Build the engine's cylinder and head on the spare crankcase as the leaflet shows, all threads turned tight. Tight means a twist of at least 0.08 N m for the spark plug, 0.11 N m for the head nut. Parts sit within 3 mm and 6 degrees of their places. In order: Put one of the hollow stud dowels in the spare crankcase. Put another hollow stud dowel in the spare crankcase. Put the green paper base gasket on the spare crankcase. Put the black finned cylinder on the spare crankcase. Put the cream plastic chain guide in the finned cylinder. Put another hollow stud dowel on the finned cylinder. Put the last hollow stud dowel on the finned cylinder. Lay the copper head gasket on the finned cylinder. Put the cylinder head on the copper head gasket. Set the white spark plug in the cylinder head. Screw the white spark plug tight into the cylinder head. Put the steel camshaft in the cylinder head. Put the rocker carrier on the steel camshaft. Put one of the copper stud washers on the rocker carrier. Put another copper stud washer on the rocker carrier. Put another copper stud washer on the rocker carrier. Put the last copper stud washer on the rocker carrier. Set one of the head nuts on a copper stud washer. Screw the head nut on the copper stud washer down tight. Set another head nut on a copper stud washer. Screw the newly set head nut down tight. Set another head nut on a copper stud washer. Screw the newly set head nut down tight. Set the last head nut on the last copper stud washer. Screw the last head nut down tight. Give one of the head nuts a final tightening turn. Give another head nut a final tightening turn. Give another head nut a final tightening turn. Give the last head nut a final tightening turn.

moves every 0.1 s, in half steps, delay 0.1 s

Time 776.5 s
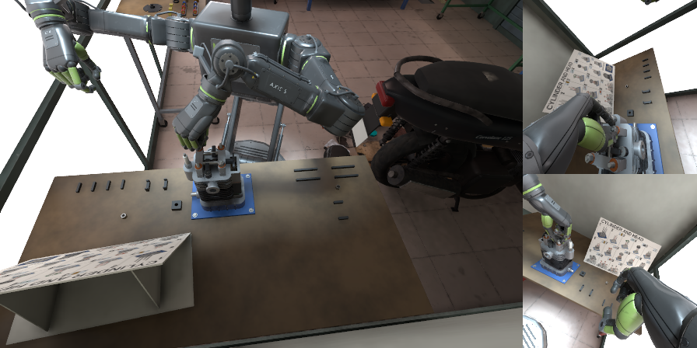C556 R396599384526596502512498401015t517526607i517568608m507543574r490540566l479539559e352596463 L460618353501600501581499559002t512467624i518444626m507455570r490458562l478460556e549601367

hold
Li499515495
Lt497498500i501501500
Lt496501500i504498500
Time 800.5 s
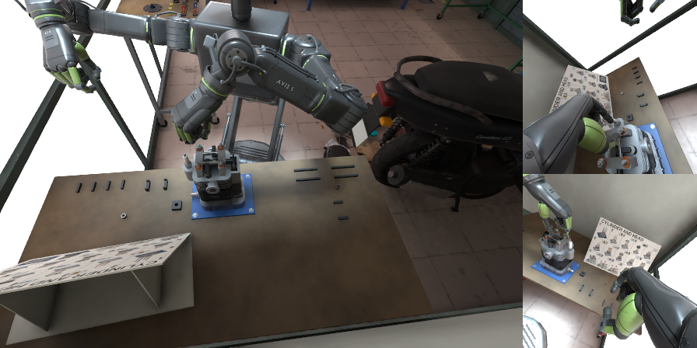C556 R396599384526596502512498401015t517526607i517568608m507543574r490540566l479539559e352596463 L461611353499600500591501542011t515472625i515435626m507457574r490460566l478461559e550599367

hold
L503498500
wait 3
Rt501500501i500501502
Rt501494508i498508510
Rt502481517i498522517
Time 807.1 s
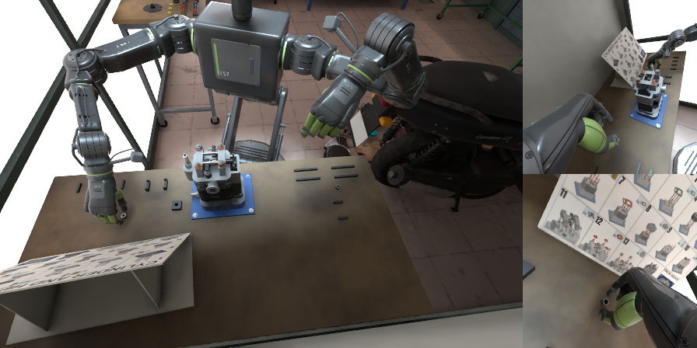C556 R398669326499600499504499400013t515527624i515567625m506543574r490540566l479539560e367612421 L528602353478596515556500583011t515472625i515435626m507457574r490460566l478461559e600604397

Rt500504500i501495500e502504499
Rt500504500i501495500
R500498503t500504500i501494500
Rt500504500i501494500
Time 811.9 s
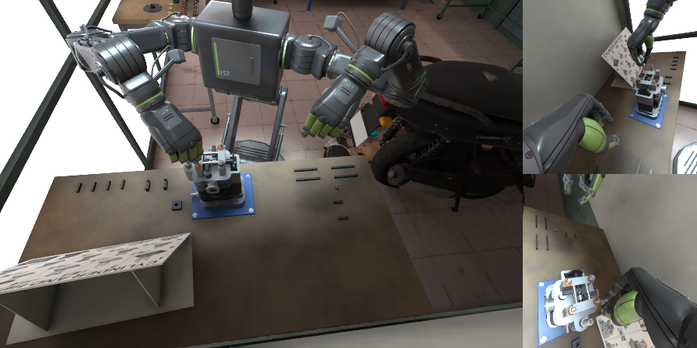C556 R460610337500600499578499438002t515534624i516558626m507545563r490543556l478542551e393588403 L528601353478596515556500583011t515472625i515435626m507457574r490460566l478461559e600604398

R500500503
R502502503
R506504505
R506506505
R505508504
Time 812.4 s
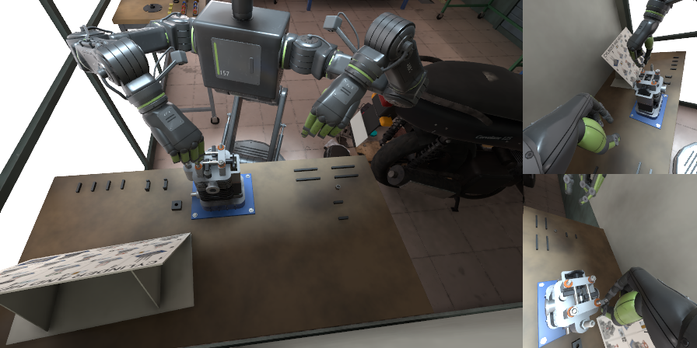C556 R461610338500600498578499438002t515534624i516558626m507545563r490543556l478542551e393588403 L528601353478596515556500583011t515472625i515435626m507457574r490460566l478461559e600604398

R502508503
R500508503
R498508504
R498508504
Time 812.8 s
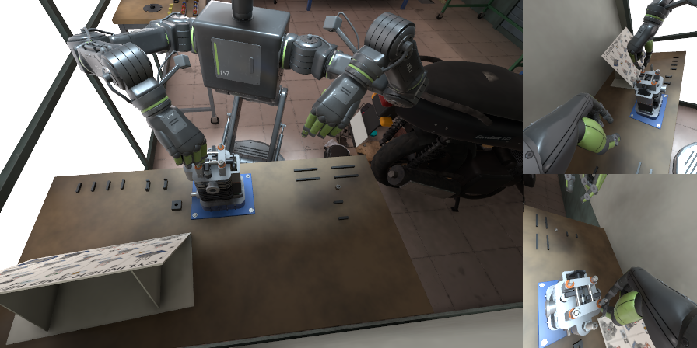C556 R462613338500600499578499438002t515534624i516558626m507545563r490543556l478542551e393589403 L528601353478596515556500583011t515472625i515435626m507457574r490460566l478461559e600604398

R500508503e498498501
R498510501
R497506502
R497506502
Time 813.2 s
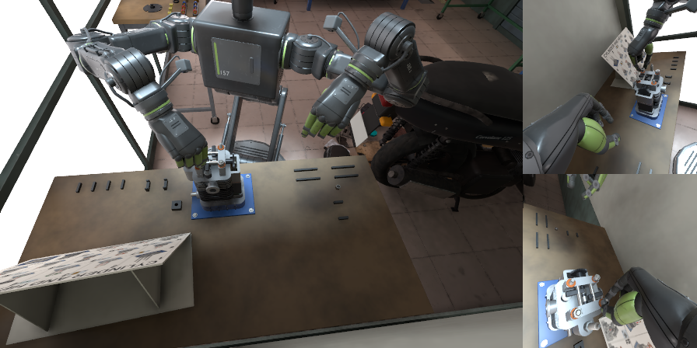C556 R462615338500600499578499438002t515534624i516558626m507545563r490543556l478542551e392589403 L528601353478596515556500583011t515472625i515435626m507457574r490460566l478461559e600604398

hold
R497498502
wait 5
Rt501511496i502489496m500500501r500500501l500500501
Rt500499499i500501499m500500502
Rt499495500i500505500m500500503r500499502l500499502
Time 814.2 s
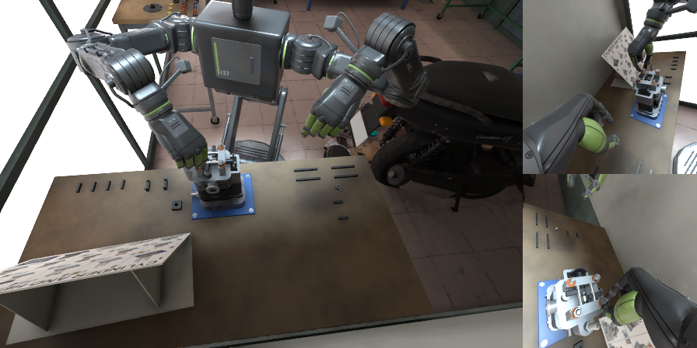C556 R462615338500600499578499438002t515535624i516558626m507545563r490543556l478542551e392590403 L528601353478596515556500583011t515472625i515435626m507457574r490460566l478461559e600604398

Rt496496500i503504500r500499502
Rt492499500i507501500m500500502r500499502l501499502
Rt489503500i510496500m500500502r500500502
Rt491505500i509495500r500500502
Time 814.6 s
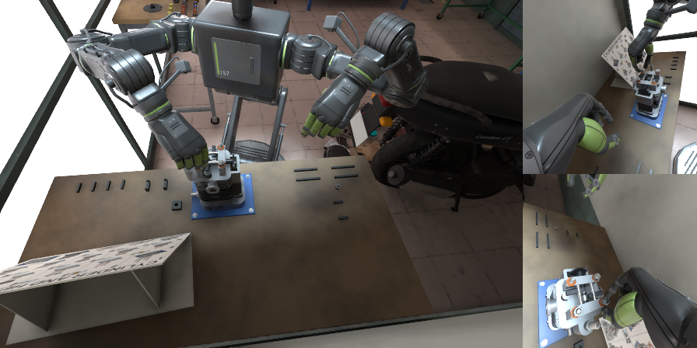C556 R462615338500600499578499438008t511531624i519563626m507545566r490541558l478541553e392590403 L528601353478596515556500583011t515472625i515435626m507457574r490460566l478461559e600604398

Rt497507500i504493500l500500501
R500496503t505511499i497489498m500500501r500500501
Rt510513498i494486496r500500501l500500501
Rt512508499i494489496m500500501
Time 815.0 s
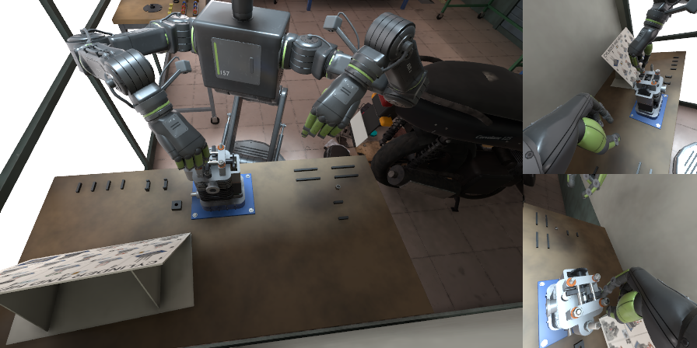C556 R462615338500600499578499438000t505538624i527556626m507545568r490541560l478541554e392590403 L528601353478596515556500583011t515472625i515435626m507457574r490460566l478461559e600604398

hold
R497498502r500500501
Rt510509497i497489496m500500501
Rt510511496i497488495
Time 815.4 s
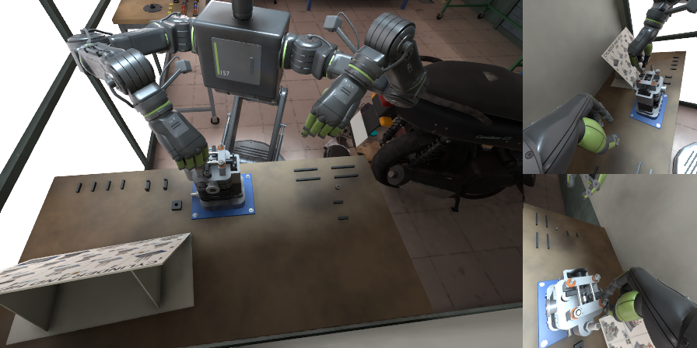C556 R462615338500600499578499438000t509537625i523557626m507545569r490541561l478541555e392590403 L528601353478596515556500583011t515472625i515435626m507457574r490460566l478461559e600604398

Ri496487495
Rt509513495l501500501
hold
hold
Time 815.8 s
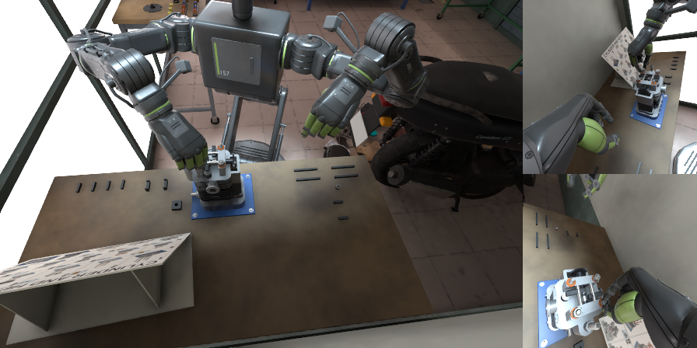C556 R462615338500600499578499438001t513535625i518558626m507545569r490541562l478541555e392590403 L528601353478596515556500583011t515472625i515435626m507457574r490460566l478461559e600604398

Rt502499500i498500500
Rt502497500i499503500
Rt502495499i499504499
Rt499497499i501503499
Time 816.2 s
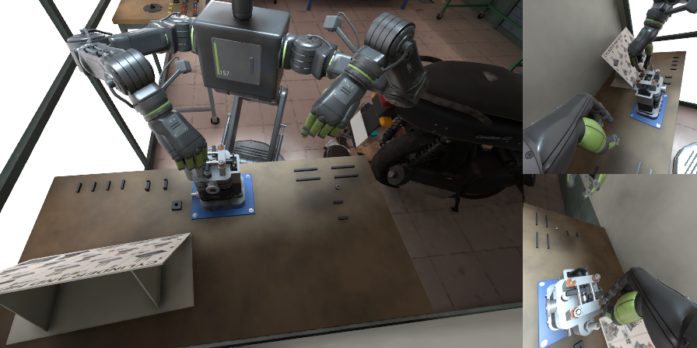C556 R462615338500600499578499438004t515533625i516560627m507545569r490541562l479541556e392590403 L528601353478596515556500583011t515472625i515435626m507457574r490460566l478461559e600604398

Rt494499500i505501500
Rt489502500i509498500
Rt488505500i510495500
Rt493507500i506494500
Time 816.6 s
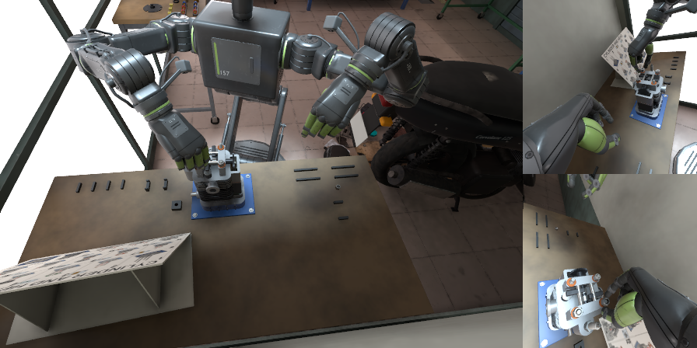C556 R462615338500600499578499438007t510531624i521562626m507545569r490541562l479541556e392590403 L528601353478596515556500583011t515472625i515435626m507457574r490460566l478461559e600604398

Rt501509500i500491499
Rt509512499i496487497
Rt511513497i494486495
Rt511507498i495490496
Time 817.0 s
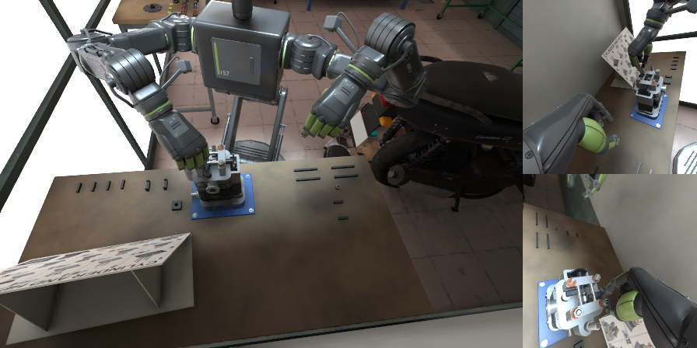C556 R462615338500600499578499438000t506540624i526555626m507545569r490541562l479541556e392590403 L528601353478596515556500583011t515472625i515435626m507457574r490460566l478461559e600604398

hold
Rt511508498i496490496
Rt510510497i496489495
Rt510511496
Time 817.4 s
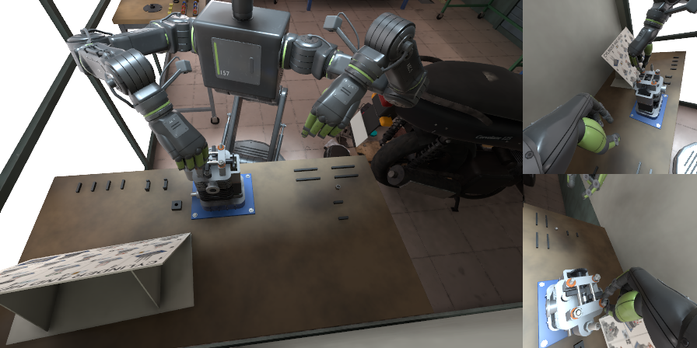C556 R462615338500600499578499438000t509537625i523557627m507545569r490541562l479541556e392590403 L528601353478596515556500583011t515472625i515435626m507457574r490460566l478461559e600604398

Rt509512495i497487494
Rt508513495i498486495
hold
Rt506515495
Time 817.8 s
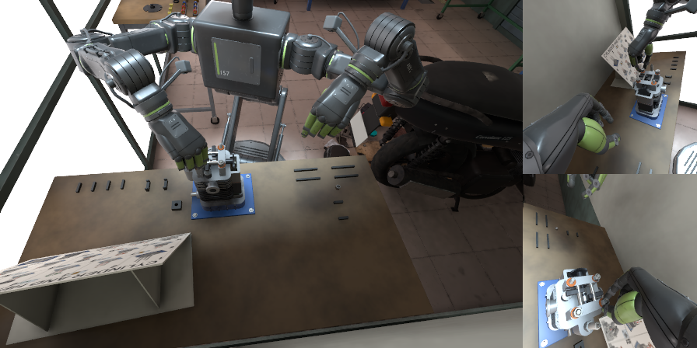C556 R462615338500600499578499438002t514535624i517559626m507545569r490541562l479541556e392590403 L528601353478596515556500583011t515472625i515435626m507457574r490460566l478461559e600604398

Rt502498500i500501500
Rt501495500i499504500
hold
Rt496498500i504502500
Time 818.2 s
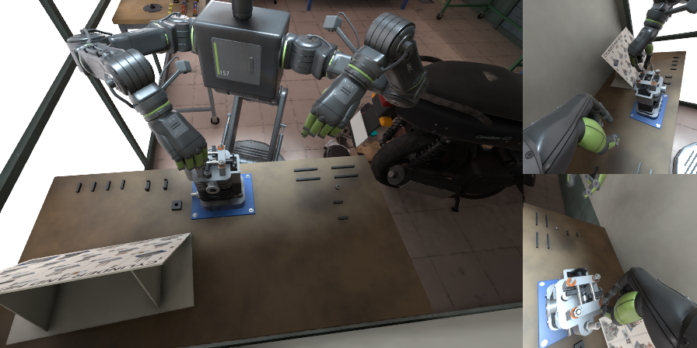C556 R462615338500600499578499438005t516533625i516560626m507545569r490541562l479541556e392590403 L528601353478596515556500583011t515472625i515435626m507457574r490460566l478461559e600604398

Rt491501500i509499500
Rt488505500i511496500
Rt491506499i508494499
Rt498508499i502493498
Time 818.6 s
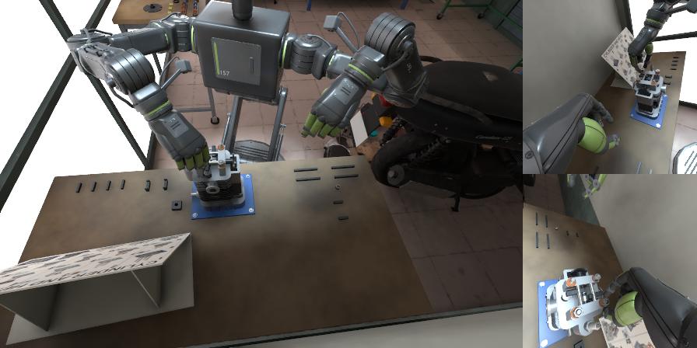C556 R462615338500600499578499438006t508532625i524561626m507545569r490541562l479541556e392590403 L528601353478596515556500583011t515472625i515435626m507457574r490460566l478461559e600604398

Rt506511498i497489497
Rt510513498i494487496
Rt511507499i495490497
hold
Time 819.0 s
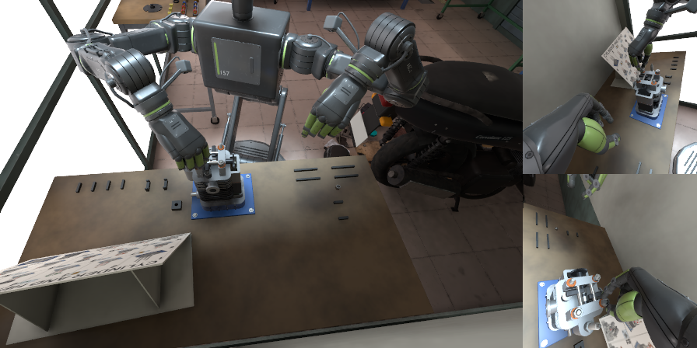C556 R462615338500600499578499438000t506540624i525555626m507545569r490541562l479541556e392590403 L528601353478596515556500583011t515472625i515435626m507457574r490460566l478461559e600604398

Rt511508498i496490496
hold
Rt510510496i496488495
Rt510512496
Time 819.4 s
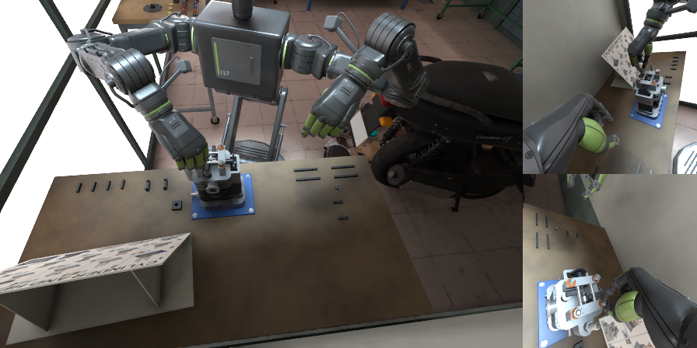C556 R462615338500600499578499438000t509537625i522557626m507545569r490541562l479541556e392590403 L528601353478596515556500583011t515472625i515435626m507457574r490460566l478461559e600604398

Rt510513495i497487495
hold
Ri499486495
Rt503499500i498501500
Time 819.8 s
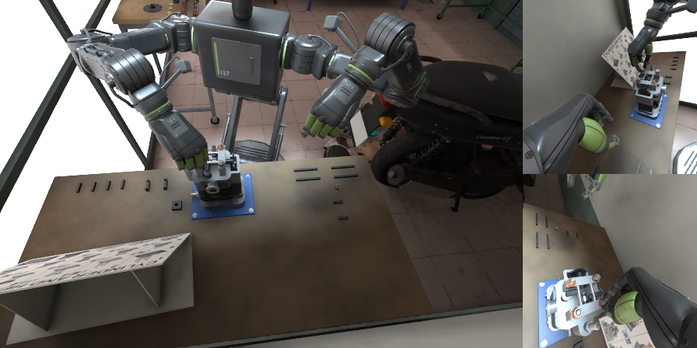C556 R462615338500600499578499438001t513535625i518558626m507545569r490541562l479541556e392590403 L528601353478596515556500583011t515472625i515435626m507457574r490460566l478461559e600604398

Rt502497500i498503500
Rt502496499i499504499
Rt498497499i501503499
Rt493499500i507501500
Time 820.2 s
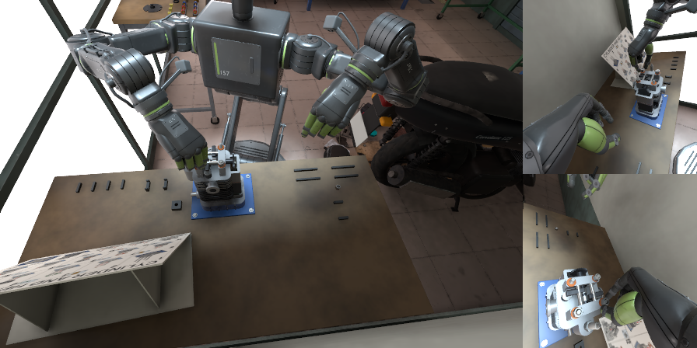C556 R462615338500600499578499438006t516532625i515561626m507545569r490541562l479541556e392590403 L528601353478596515556500583011t515472625i515435626m507457574r490460566l478461559e600604398

Rt488503500i510498500
Rt489506500i510495500
Rt495507500i505493500
Rt504510499i499490498
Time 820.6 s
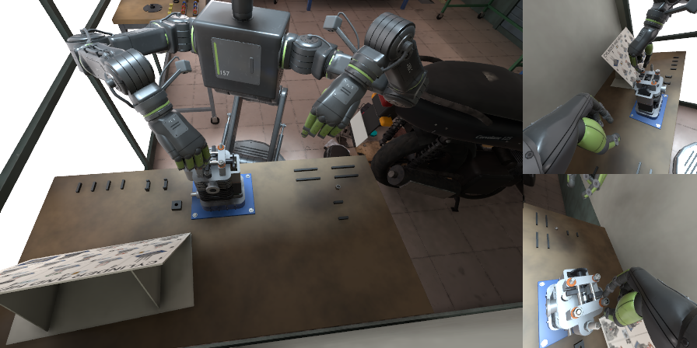C556 R462615338500600499578499438004t505533624i525560626m507545569r490541562l479541556e392590403 L528601353478596515556500583011t515472625i515435626m507457574r490460566l478461559e600604398

Rt510512498i495487496
Rt510512497i494486495
Rt510507499i495490497
Rt511507498
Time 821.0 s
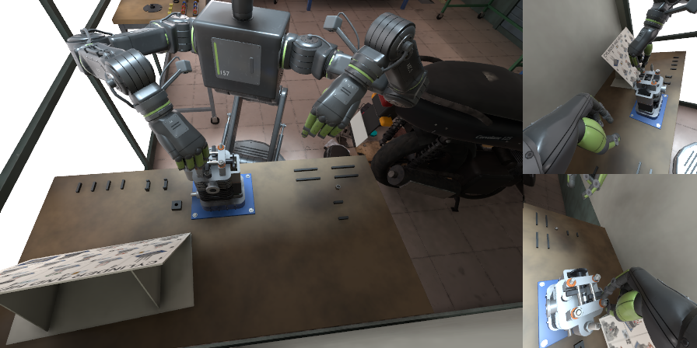C556 R462615338500600499578499438000t506540624i525555626m507545569r490541562l479541556e392590403 L528601353478596515556500583011t515472625i515435626m507457574r490460566l478461559e600604398

Rt511508498i496490496
Rt511510497i496489495
Rt510511496i496488494
hold
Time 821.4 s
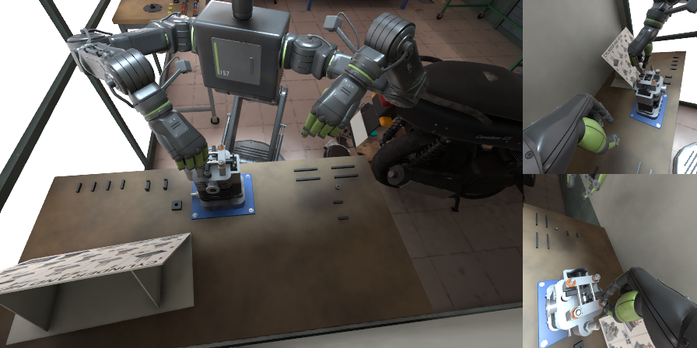C556 R462615338500600499578499438000t510537625i522557627m507545569r490541562l479541556e392590403 L528601353478596515556500583011t515472625i515435626m507457574r490460566l478461559e600604398

Rt509514495i498486495
hold
hold
Rt502498500i499502500
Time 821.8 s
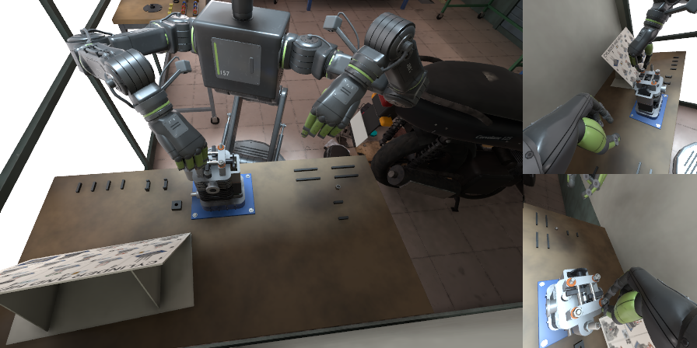C556 R462615338500600499578499438002t514535625i517559626m507545569r490541562l479541556e392590403 L528601353478596515556500583011t515472625i515435626m507457574r490460566l478461559e600604398

Rt501495499i499504499
Rt500495499
Rt495498500i504502500
Rt490501500i509499500
